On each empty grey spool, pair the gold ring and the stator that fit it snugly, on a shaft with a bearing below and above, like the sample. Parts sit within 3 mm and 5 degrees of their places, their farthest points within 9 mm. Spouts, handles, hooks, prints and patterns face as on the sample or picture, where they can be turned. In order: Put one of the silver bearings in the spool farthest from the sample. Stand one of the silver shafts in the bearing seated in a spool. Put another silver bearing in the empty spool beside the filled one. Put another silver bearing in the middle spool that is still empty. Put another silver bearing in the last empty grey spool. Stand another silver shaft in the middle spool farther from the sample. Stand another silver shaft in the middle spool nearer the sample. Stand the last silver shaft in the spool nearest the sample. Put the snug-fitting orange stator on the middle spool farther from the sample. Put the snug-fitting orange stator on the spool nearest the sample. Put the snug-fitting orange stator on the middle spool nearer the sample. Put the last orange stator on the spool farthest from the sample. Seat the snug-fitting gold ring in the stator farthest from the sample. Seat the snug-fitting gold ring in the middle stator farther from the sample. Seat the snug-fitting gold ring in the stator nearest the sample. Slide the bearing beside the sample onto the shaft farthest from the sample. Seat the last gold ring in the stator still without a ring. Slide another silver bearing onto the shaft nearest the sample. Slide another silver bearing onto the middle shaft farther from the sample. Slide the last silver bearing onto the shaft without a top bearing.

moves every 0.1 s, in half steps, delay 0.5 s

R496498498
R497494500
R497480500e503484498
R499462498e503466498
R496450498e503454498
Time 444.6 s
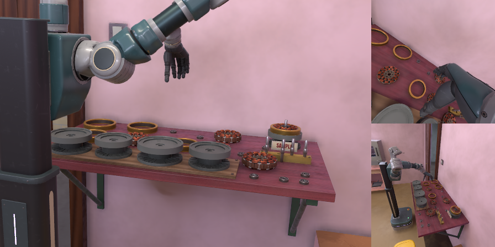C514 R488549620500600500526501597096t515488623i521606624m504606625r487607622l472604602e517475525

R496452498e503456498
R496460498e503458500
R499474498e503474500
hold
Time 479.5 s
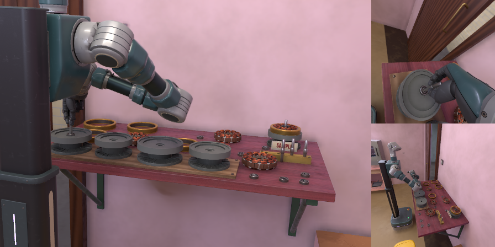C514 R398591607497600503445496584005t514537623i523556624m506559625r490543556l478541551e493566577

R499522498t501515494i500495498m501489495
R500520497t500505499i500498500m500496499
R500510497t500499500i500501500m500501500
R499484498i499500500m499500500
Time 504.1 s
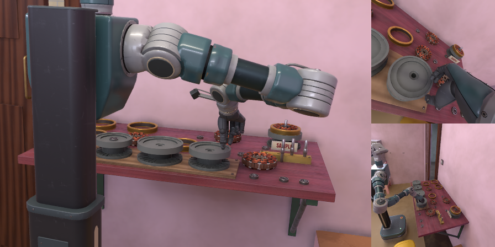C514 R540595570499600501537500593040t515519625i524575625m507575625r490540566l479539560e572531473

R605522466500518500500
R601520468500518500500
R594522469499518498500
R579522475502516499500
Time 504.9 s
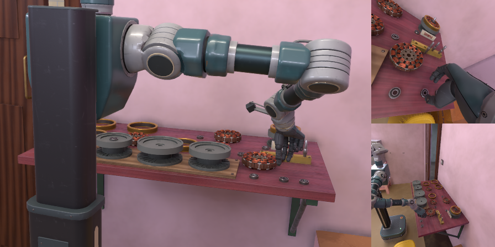C514 R585603557499600500560500580040t515519625i524575625m507575625r490540566l479539560e571518462

R500502497
hold
hold
hold
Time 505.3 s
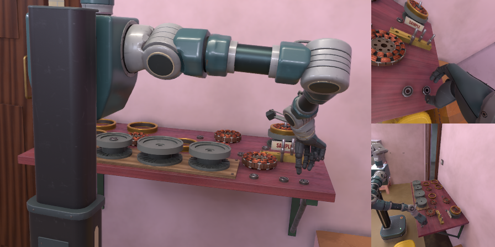C514 R597608554499600501566500575040t515519625i524575625m507575625r490540566l479539560e572519463

R496516498
R496532498
R495538496
R496528498501500502500t500504500i500498500m500497500
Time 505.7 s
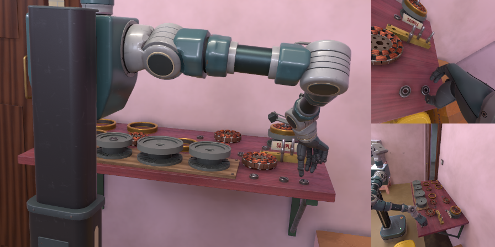C514 R597609554500600500566500575040t515519625i524575625m507575625r490540566l479539560e572520463

R497516500t500506500i500496500m500495500
R497508500t500506500i500496500
Rt500505500i500496500m500495500
Rt500506500i500496500m500495500
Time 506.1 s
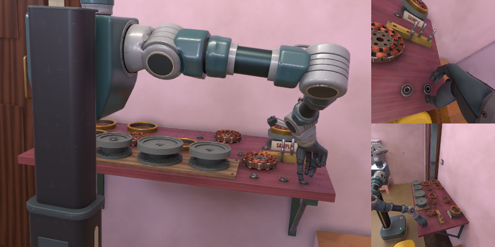C514 R597614554500600500566500575040t515519625i524575625m507575625r490540566l479539560e572522464

Ri500496500m500495500
Rt500507499i500496500m500495500
Rt500502499i500496500m499500500
Ri500496500
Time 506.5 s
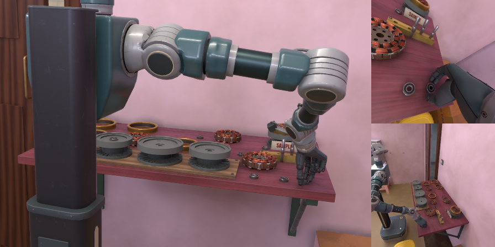C514 R597616554499600501566500575031t515524625i524571625m507569625r490540566l479539560e572524465

Ri500495500
Rt501507499i500499500m500496499l500500499
Rt501512498i499498499m500494499r500501498l500500498
Rt501516496i499496498m500493498r500500497l501500497
R496498498r500500497
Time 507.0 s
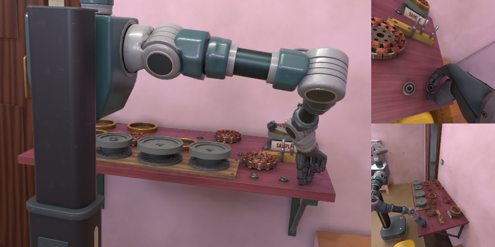C514 R597616554499600501566500575025t515525625i524565625m506566626r490540566l479539560e572524465

R488480501499498498500i499494498r500500497l501501497
R475460506t501513497m500493498r500500497
R448446517500494500500m500493497r500500497l500500498
R418450524500492500500r500500497l500500498
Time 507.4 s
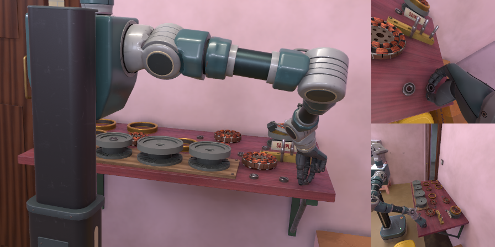C514 R597616554499600501566500575023t515527625i523565625m506565626r490541564l479539558e572524465

R397458530500490500500
R393462534500488500500r500501497l500501498
R393466534500488500500
R393466534500488500500
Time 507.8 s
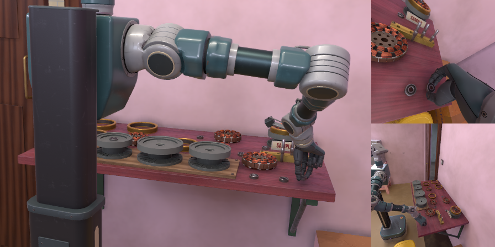C514 R592610555499600500565500576023t515528624i523565625m506565626r490540561l479540555e572521463

R390466533501488502500r499501499l500501498e501526532
R390466533501488502500e502526539
R390468533500488500500e501534547
R390472533498488501500r500501499e495548556
